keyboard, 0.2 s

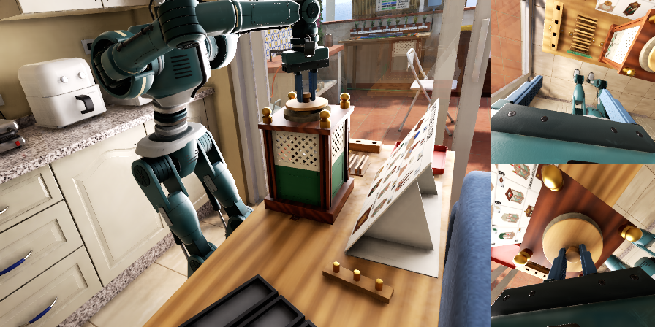R 137 219 838, -1 100 1, -98 -1 -20, 24. L 192 95 1131, 0 100 0, -52 0 -85, 110. Base. Camera 536, -5 43 90, 99 12 0

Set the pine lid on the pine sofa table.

R> a11 r32 s17 x24
